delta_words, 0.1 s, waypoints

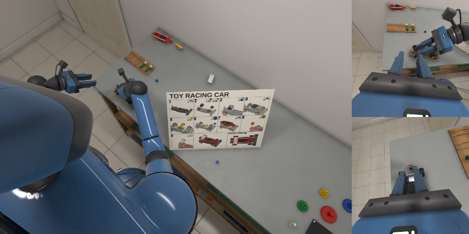R -298 953 620, -55 68 48, 66 0 75, 23. L -411 852 599, 66 57 49, 59 1 -80, 35. Base. Camera 1002, -2 90 43, 100 2 0

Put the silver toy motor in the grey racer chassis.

R down 2 tipaway 0 open 14 L right 0 tipnear 1 B500499500
